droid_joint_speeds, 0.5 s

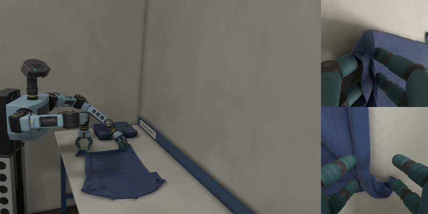R joints 97 -2 -105 94 -84 75 83, 350 96 906, 0 -1 -100, -98 -20 0, 43, tips 19 -30 131, 19 29 131, -19 30 131, -19 -30 131. L joints 70 62 -98 81 -54 15 -73, 618 295 843, 65 -45 -61, 24 -65 72, 0, tips 19 4 131, 19 -11 133, -19 -7 132, -19 5 131. Torso joints 691. Base. Camera 764 -1712 1750, 5 96 -27, 100 -2 9

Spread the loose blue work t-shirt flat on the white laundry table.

[-0.11, -0.12, -0.04, -0.27, -0.03, -0.04, -0.37, 0.61, 0.000, 0.000, 0.000, 0.000, 0.000, 0.000, 0.000, 0.000, 0.000, 0.000, 0.000, 0.000, 0.00, 0.00, 0.00, 0.00, 0.00, 0.00, 0.00, 1.00, 0.000, 0.000, 0.000, 0.000, 0.000, 0.000, 0.000, 0.000, 0.000, 0.000, 0.000, 0.000, 0.000, 0.000, 0.000, 0.000]
